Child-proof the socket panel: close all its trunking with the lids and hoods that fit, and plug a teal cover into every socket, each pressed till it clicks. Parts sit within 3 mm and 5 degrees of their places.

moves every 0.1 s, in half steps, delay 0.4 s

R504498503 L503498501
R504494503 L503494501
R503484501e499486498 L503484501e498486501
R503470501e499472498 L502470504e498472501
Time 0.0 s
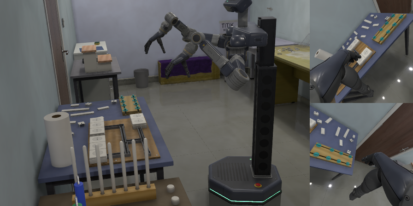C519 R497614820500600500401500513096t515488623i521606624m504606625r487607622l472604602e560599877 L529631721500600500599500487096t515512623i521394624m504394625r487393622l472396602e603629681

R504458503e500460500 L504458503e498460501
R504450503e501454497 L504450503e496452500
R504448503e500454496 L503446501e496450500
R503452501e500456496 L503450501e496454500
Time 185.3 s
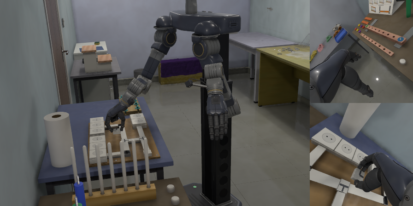C519 R448677645500600501400500492032t515522625i524569625m506569625r490542558l479541553e477641722 L552646560500600500508500600096t515512623i521394624m504394625r487393622l472396602e583649633

R534522427499494498500
R521530455498496501500
R507532486
R499520503t501507499
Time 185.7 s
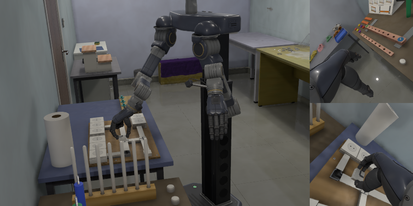C519 R457677624500600501401500486032t514522625i524569625m506569625r490542558l479541553e480631705 L552646560500600500508500600096t515512623i521394624m504394625r487393622l472396602e583649633

hold
hold
hold
hold
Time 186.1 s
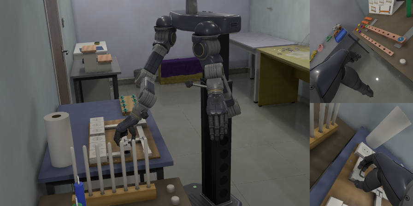C519 R460684615500600501401500484032t514522625i524569625m506569625r490542558l479541553e484628699 L552646560500600500508500600096t515512623i521394624m504394625r487393622l472396602e583649634

hold
hold
R501498506
hold
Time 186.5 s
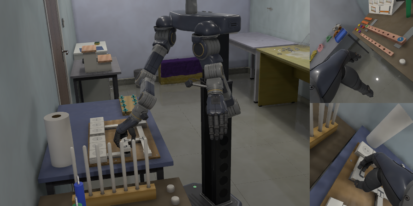C519 R460684616500600500401500484032t515522625i524569625m506569625r490542558l479541553e484629699 L552646560500600500508500600096t515512623i521394624m504394625r487393622l472396602e583649633

hold
hold
R499502503497496499500
R498504501492492497500t502508498
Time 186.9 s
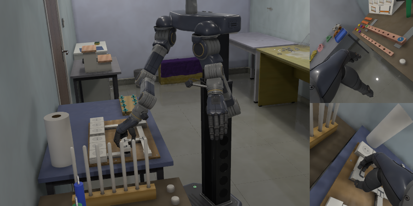C519 R460684616500600500401500484032t515522625i524569625m506569625r490542558l479541553e484629700 L552646560500600500508500600096t515512623i521394624m504394625r487393622l472396602e583649633

R499510503
R500514504
R501512502
R501510502
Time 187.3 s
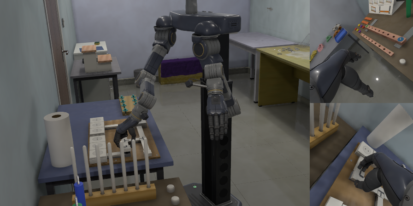C519 R460685616500600499402500482032t515522625i524569625m506569625r490542558l479541553e484629701 L552646560500600500508500600096t515512623i521394624m504394625r487393622l472396602e583649633

R501508502
R502508504500498500500t500507499
R502506504
hold
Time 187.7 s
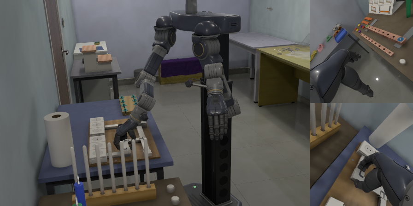C519 R460688616501600497402500480032t516522624i524569625m506569625r490542558l479541553e484631702 L552646560500600500508500600096t515512623i521394624m504394625r487393622l472396602e583649633

hold
Rt499506499i499498500m500498499
R502504504t500502500i500499500m500499500
R502502504t500499500i500501500m500501500
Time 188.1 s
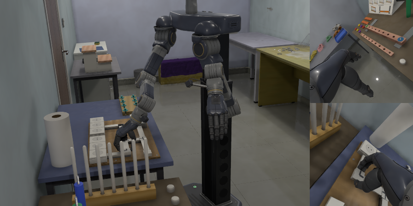C519 R460689616501600497402500479032t516522624i524569625m506569625r490542558l479541553e484631702 L552646560500600500508500600096t515512623i521394624m504394625r487393622l472396602e583649633

Rt500498500i500502500m500502500
R501500502t500497500i500504500m500504500
R499498503t500497500
R499494503503500501500t500498500i501504500m500504501
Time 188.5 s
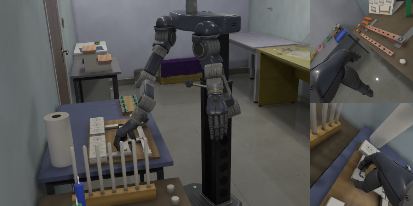C519 R460689616501600497402500479034t516521624i524570625m506569625r490542558l479541553e484631702 L552646560500600500508500600096t515512623i521394624m504394625r487393622l472396602e583649633

R501490502505500502500t501500500
R503490501504500500500t500501500i500502500m500502500r500500502l500500502
Rr500500503l500499504
Rr500500504
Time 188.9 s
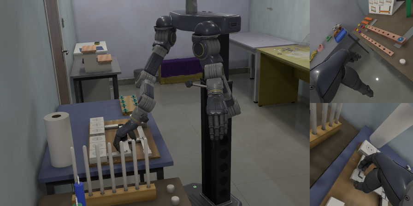C519 R460689616501600497402500479040t516518624i524573625m506572625r490542558l479541553e484631702 L552646560500600500508500600096t515512623i521394624m504394625r487393622l472396602e583649633

Rr500500503
Rl500500502
Rt499500500r500500502
R511498506
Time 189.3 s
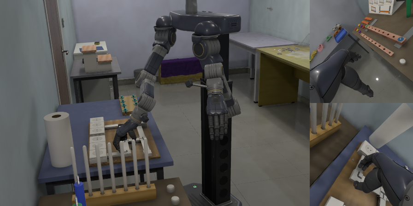C519 R460687616501600500402501479041t516519624i524575625m506575625r490542561l478540556e484630701 L552646560500600500508500600096t515512623i521394624m504394625r487393622l472396602e583649633

R528496509r500500502l500500501
R536496510r500499501
R530500508r500499501
R520510506r500499501l501499501
R511520504
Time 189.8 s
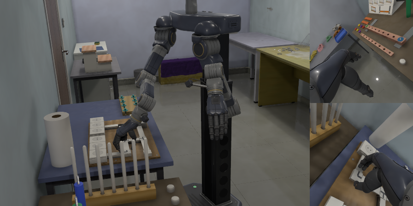C519 R461687616501600500402501479041t515519624i524575625m506575625r490542564l478540558e484630701 L552646560500600500508500600096t515512623i521394624m504394625r487393622l472396602e583649633

R502524504
R502532504m501501501
R503540505
R505542506m501503502
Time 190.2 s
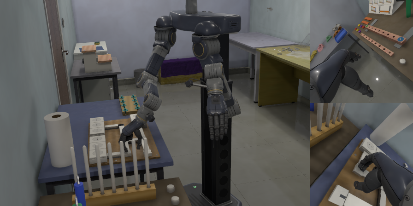C519 R467688617500600500402500479041t515519624i524575625m506574625r490541565l478540559e486632702 L552646560500600500508500600096t515512623i521394624m504394625r487393622l472396602e583649633

R505544506m501504503
Ri501503502m501505503
Ri502504502
Ri502505503m502507504
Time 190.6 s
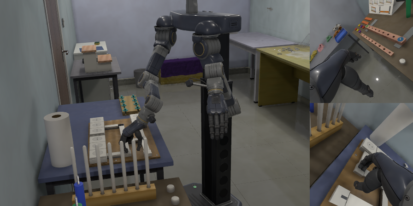C519 R467689617497600498402497480039t515519624i523573624m506572624r490540566l479539559e487632701 L552645561500600499508501600096t515512623i521394624m504394625r487393622l472396602e583649634

hold
R505536506t500499500i502507503m502509504
R503522507i502508502m502510503e494500501
R503510505i502508501
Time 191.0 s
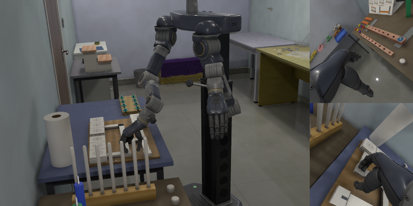C519 R467689617496600497402496480039t515519624i523573624m506572624r490540566l479539559e487632701 L553645561500600499508501600096t515512623i521394624m504394625r487393622l472396602e583649634

R499496503m501508502
R496480502i502505500
R497462504501500497500i500500499
R486452518i499496499m499496499
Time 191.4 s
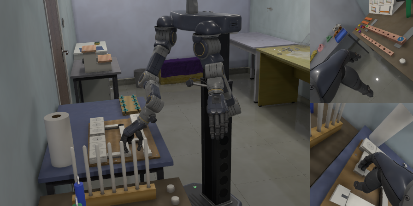C519 R468689617497600498402497480043t515518624i524576626m507576626r490540566l479539559e486632702 L553645561500600499508500600096t515512623i521394624m504394625r487393622l472396602e583650633

R462454537500496500500m499494498
R439468555500494500500i499497500
R427484565500494500500
R422494569500494500500e465522567
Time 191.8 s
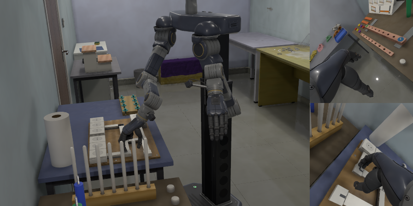C519 R467683617500600500402500480049t515518624i525580626m508583628r490540566l479539559e484632703 L552646560500600500508500600096t515512623i521394624m504394625r487393622l472396602e583649633

R421498568500494500500m500499500e470518567
R423500567500494500500e479518563
R424500569500494500500
R422500569500494500500
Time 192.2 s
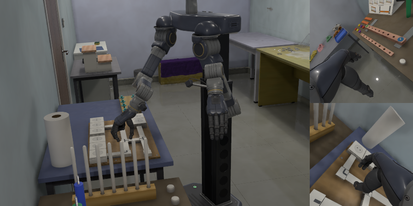C519 R453678629500600500403500476044t515517624i524576626m507577626r490540566l479539559e476637717 L552645560500600500508500600096t515512623i521394624m504394625r487393622l472396602e583649633

R422500569500496500500
R421500568500496500500
R421498568500494500500
R422498569500494500500e488500545
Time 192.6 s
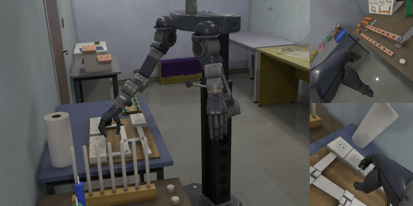C519 R438678642500600500404500472044t515517624i524576626m507576626r490540566l479539559e473640728 L552646560500600500508500600096t515512623i521394624m504394625r487393622l472396602e583649633

R422500569500494500500e486496542
R421500568500494500500e486494537
R421498568500494500500
R422498569501494502500
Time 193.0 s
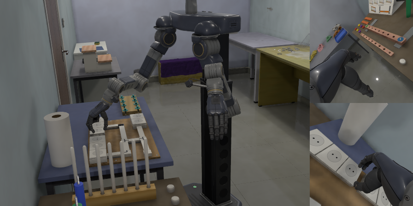C519 R419677659501600500406500467044t515517624i524576626m507576626r490540566l479539559e471643741 L552646560500600500508500600096t515512623i521394624m504394625r487393622l472396602e583649633

R422498569499494503500
R421500568498494501500
R421498568500494500500
R422498569500494500500
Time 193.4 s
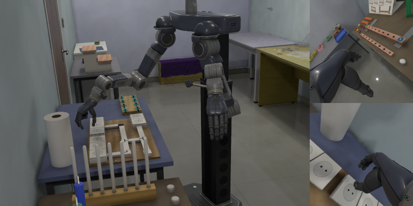C519 R403678672501600500407501463044t515517624i524576626m507576626r490540566l479539559e469641747 L552646560500600500508500600096t515512623i521394624m504394625r487393622l472396602e583649633

R424498569e467468520
R427504565498496501500
R431512561501494502500
R449520546501496502500
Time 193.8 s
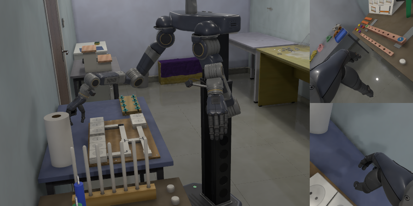C519 R384678689501600500409501458044t515517624i524576626m507576626r490540566l479539559e464637753 L552645561500600500508500600096t515512623i521394624m504394625r487393622l472396602e583649633

R475526523
R494524507
hold
hold
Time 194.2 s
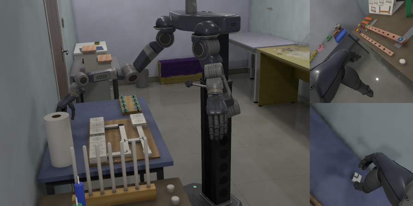C519 R370679701501600500411501455044t515517624i524576626m507576626r490540566l479539559e458631755 L552645561500600500508500600096t515512623i521394624m504394625r487393622l472396602e583649633

hold
hold
hold
hold
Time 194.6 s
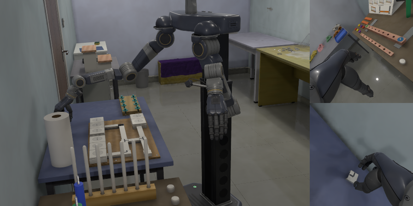C519 R366684704500600500411500455044t515517624i524576626m507576626r490540566l479539559e457630754 L552646561500600500508500600096t515512623i521394624m504394625r487393622l472396602e583649633

R502500499
hold
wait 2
R504514503498500501500
R505530502497500504500
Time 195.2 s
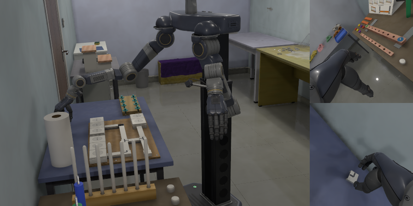C519 R366684704500600500411500455044t515517624i524576626m507576626r490540566l479539559e457630754 L552646561500600500508500600096t515512623i521394624m504394625r487393622l472396602e583649633

R505540502
R503538501499500503500
R503528501
R503518501
hold
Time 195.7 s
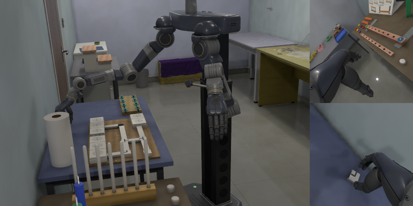C519 R366687704499600499411499455044t515517624i524576626m507576626r490540566l479539559e458631754 L552646561500600500508500600096t515512623i521394624m504394625r487393622l472396602e583649633

hold
R501498502
hold
Rt500504500i500495500m500495500
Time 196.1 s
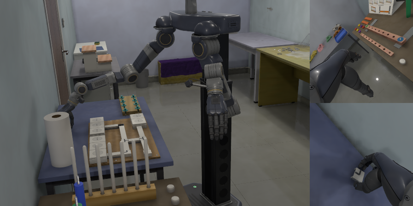C519 R366694704498600499411498455044t515517624i524576626m507576626r490540566l479539559e459632752 L552646561500600500508500600096t515512623i521394624m504394625r487393622l472396602e583649633

Rt500505500i500494500m500494500
Rt500505500i500493500m500494500
Rt500505500i500495500m500495500
Rt500501500i500498500m500499500
Rt501505499i500497499m500498499r500500499l500500499
